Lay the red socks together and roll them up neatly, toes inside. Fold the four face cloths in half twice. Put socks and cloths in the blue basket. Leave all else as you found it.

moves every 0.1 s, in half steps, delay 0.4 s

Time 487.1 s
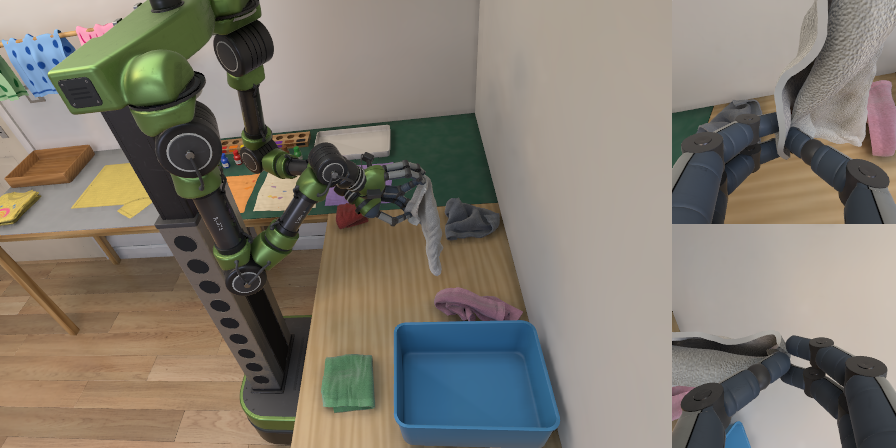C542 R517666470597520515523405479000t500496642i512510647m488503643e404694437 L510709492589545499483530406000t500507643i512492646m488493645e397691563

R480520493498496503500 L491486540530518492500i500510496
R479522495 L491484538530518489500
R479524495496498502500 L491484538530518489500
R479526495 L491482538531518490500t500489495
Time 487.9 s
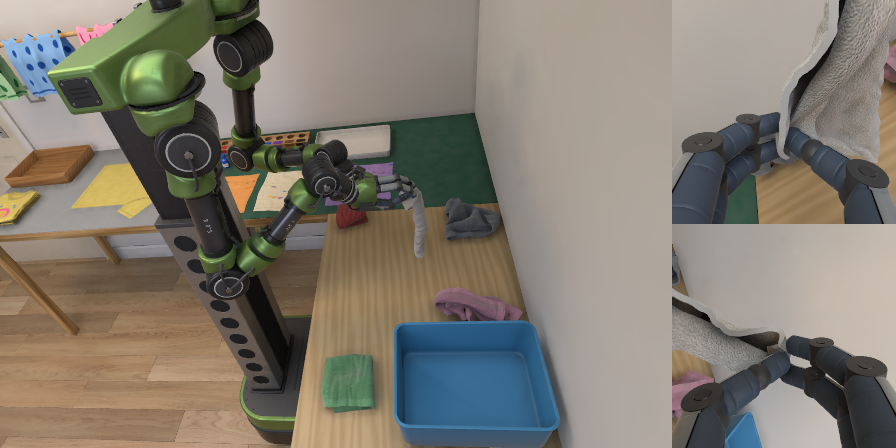C542 R511674467596523518526405483000t500496642i512510647m488503643e394693434 L507705505593536493470563428000t500507643i512492646m488494645e387688564

R483528500496498502500 L494480533528518491500
R482528502 L494478530528516491500
R482528502497496500500 L495480528527516492500
R482526502499496502500 L494480525526516491500
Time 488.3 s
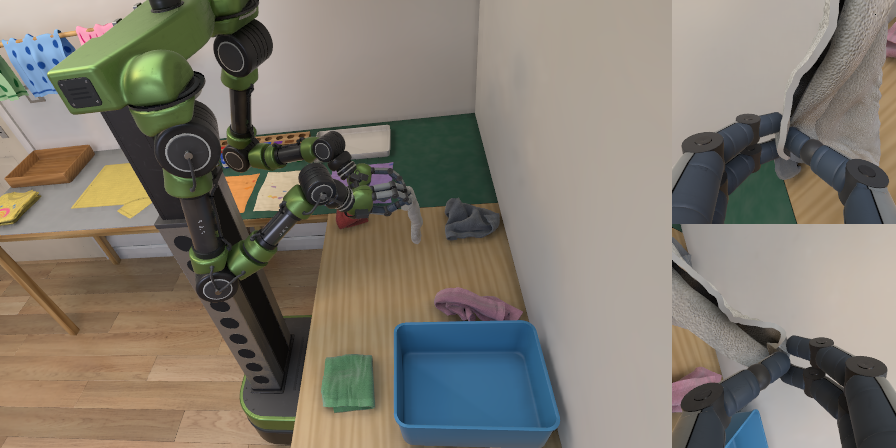C542 R507679467595524520527405485000t500496642i512510647m488503643e387691432 L506701512594532488466577446000t500507643i512492646m488494645e382687562

R483526503499496502500 L494480525525514493500
R485526504499498502500 L494480523525514493500
R484524506499498502500 L495480521522514493500i500511496
R487522505499498502500 L497482518520512492500
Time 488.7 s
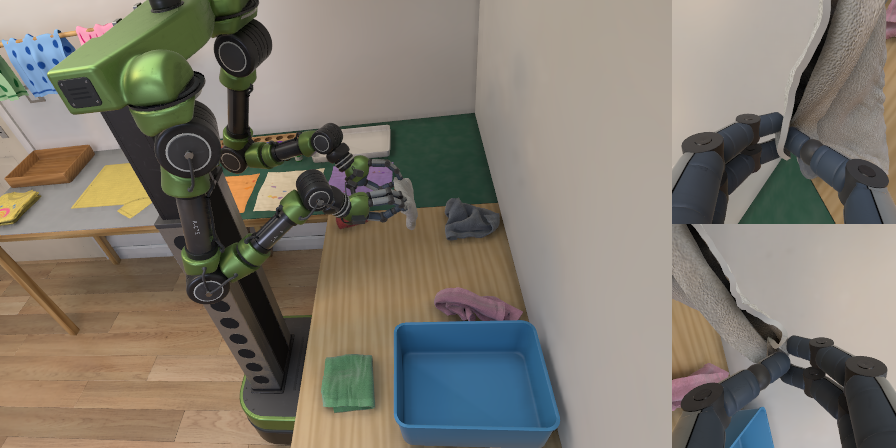C542 R504683467595525521528405487000t500496642i512510647m488503643e383691431 L505698517594530484466586462000t500507643i512492646m488494645e380686561

R487522505499498502500 L497484515519512494500
R489520505 L496484512518510495500
R489518505497498500500 L496486512515508496500
L499490509509506497500
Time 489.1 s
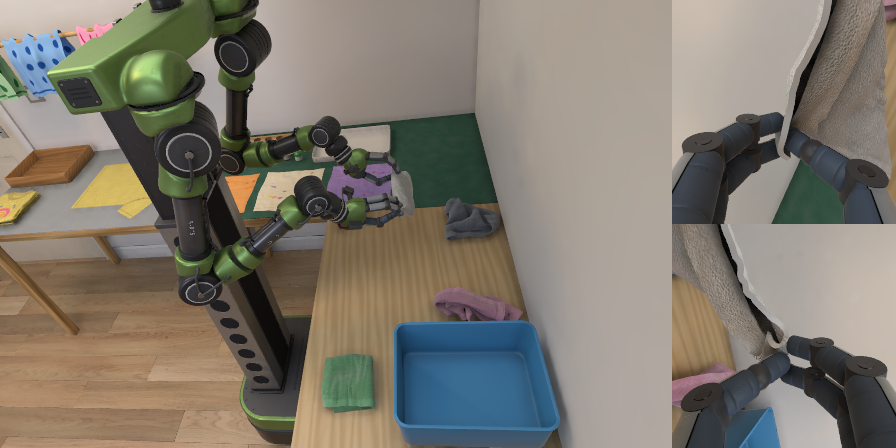C542 R502688468594526522529405488000t500496642i512510647m488503643e379689429 L504695520594529479467592477000t500507643i512492646m488494645e378686558

hold
hold
hold
hold
